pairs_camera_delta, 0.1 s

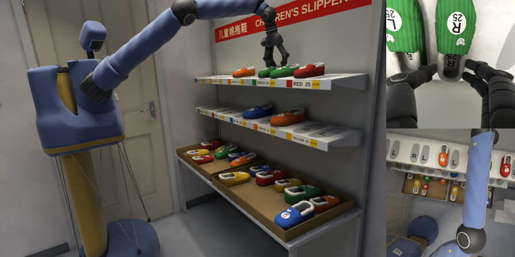R 465 -345 1302, 30 89 34, -42 -20 89, 53, tips 0 -38 176, 15 39 178, -15 36 178. Base. Camera 729, -9 -96 -26

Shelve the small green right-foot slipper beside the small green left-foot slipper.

position x=+2 y=+3 z=+2 rotation rx=-0.1 ry=+0.1 rz=-0.2 grip=-15 thumb thumb_x=+0 thumb_y=+7 thumb_z=-1 index index_x=+0 index_y=-6 index_z=-1 middle middle_x=+0 middle_y=-5 middle_z=-1 | base forward=+0 left=+0 turn_left=+0.0
